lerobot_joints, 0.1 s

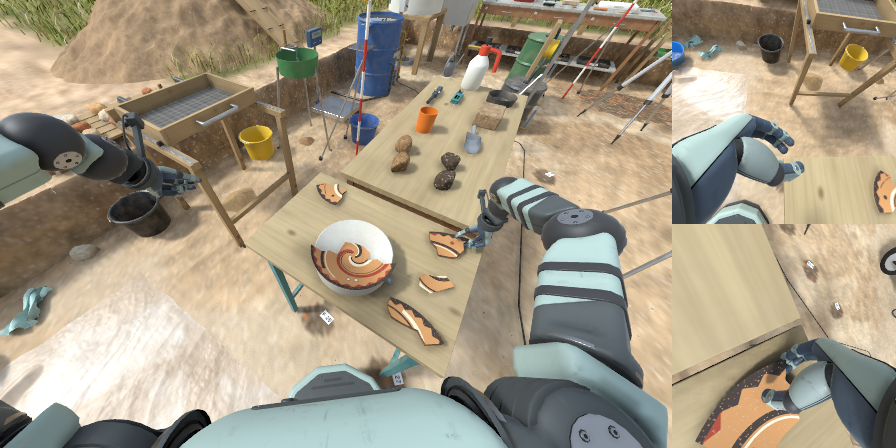R joints 96 47 43 50 57 -28 33, 517 -489 844, 24 52 -82, -32 -75 -58, 32, tips 13 17 104, 20 62 105, 5 62 105, -9 34 55. L joints 143 49 40 98 53 -11 52, 585 299 1119, 47 -63 -61, -26 -77 59, 22, tips 12 -22 104, 20 -56 105, 5 -56 105, -9 -34 55. Torso joints 765. Base. Head -6 52. Camera 130 -8 1492, 61 -6 -79, -10 -99 0
{"right_j1.pos": 95.9, "right_j2.pos": 46.9, "right_j3.pos": 42.6, "right_j4.pos": 49.5, "right_j5.pos": 57.3, "right_j6.pos": -27.7, "right_j7.pos": 33.1, "right_grip.pos": 39, "right_thumb_x.pos": 12.5, "right_thumb_y.pos": 17.3, "right_thumb_z.pos": 104.2, "right_index_x.pos": 19.6, "right_index_y.pos": 61.7, "right_index_z.pos": 105.4, "right_middle_x.pos": 5.3, "right_middle_y.pos": 61.6, "right_middle_z.pos": 105.0, "right_ring_x.pos": -8.6, "right_ring_y.pos": 33.5, "right_ring_z.pos": 55.0, "left_j1.pos": 143.2, "left_j2.pos": 48.9, "left_j3.pos": 39.9, "left_j4.pos": 97.5, "left_j5.pos": 52.6, "left_j6.pos": -10.8, "left_j7.pos": 52.5, "left_grip.pos": 27, "left_thumb_x.pos": 12.4, "left_thumb_y.pos": -22.0, "left_thumb_z.pos": 104.5, "left_index_x.pos": 19.7, "left_index_y.pos": -56.4, "left_index_z.pos": 105.3, "left_middle_x.pos": 4.8, "left_middle_y.pos": -56.1, "left_middle_z.pos": 104.8, "left_ring_x.pos": -8.8, "left_ring_y.pos": -33.6, "left_ring_z.pos": 55.4, "t1.pos": 765.4, "forward.pos": 0.0, "left.pos": 0.0, "turn_left.pos": 0.0, "pan.pos": -5.9, "tilt.pos": 51.9}

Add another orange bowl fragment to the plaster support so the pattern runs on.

{"right_j1.pos": 96.0, "right_j2.pos": 46.6, "right_j3.pos": 42.8, "right_j4.pos": 49.8, "right_j5.pos": 57.5, "right_j6.pos": -27.5, "right_j7.pos": 33.6, "right_grip.pos": 28, "right_thumb_x.pos": 12.5, "right_thumb_y.pos": 22.3, "right_thumb_z.pos": 104.2, "right_index_x.pos": 19.6, "right_index_y.pos": 58.0, "right_index_z.pos": 105.3, "right_middle_x.pos": 5.3, "right_middle_y.pos": 56.6, "right_middle_z.pos": 105.0, "right_ring_x.pos": -8.6, "right_ring_y.pos": 33.5, "right_ring_z.pos": 54.9, "left_j1.pos": 143.2, "left_j2.pos": 48.9, "left_j3.pos": 39.9, "left_j4.pos": 97.6, "left_j5.pos": 52.6, "left_j6.pos": -10.7, "left_j7.pos": 52.5, "left_grip.pos": 27, "left_thumb_x.pos": 12.3, "left_thumb_y.pos": -22.0, "left_thumb_z.pos": 104.4, "left_index_x.pos": 19.7, "left_index_y.pos": -56.3, "left_index_z.pos": 105.3, "left_middle_x.pos": 4.8, "left_middle_y.pos": -55.6, "left_middle_z.pos": 104.7, "left_ring_x.pos": -8.8, "left_ring_y.pos": -33.6, "left_ring_z.pos": 55.5, "t1.pos": 765.5, "forward.pos": 0.1, "left.pos": 0.2, "turn_left.pos": 0.0, "pan.pos": -5.8, "tilt.pos": 51.8}
